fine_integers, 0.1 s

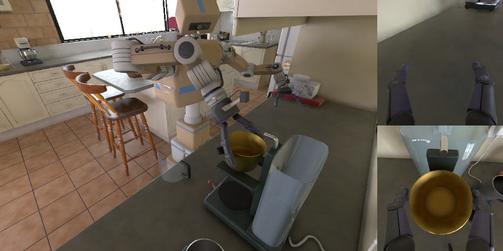R 584 -398 250, 69 0 -72, 0 -100 0, 126, tips 0 -75 146, 0 75 146. L 480 366 74, 59 -67 -45, -76 -65 -4, 126, tips 0 75 146, 0 -74 147. Camera 734 -768 562, -60 59 -54, 71 70 -3
58422,-39788,25017,-29114,38,-11695,12610,0,-7487,14641,0,7469,14632,48050,36566,7386,21452,-10256,13428,12610,0,7457,14601,0,-7410,14652

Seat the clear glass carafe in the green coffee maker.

58073,-39762,25475,-29112,38,-11695,12610,0,-7443,14660,0,7468,14639,48059,36554,7385,21446,-10264,13442,12610,0,7458,14600,0,-7410,14652
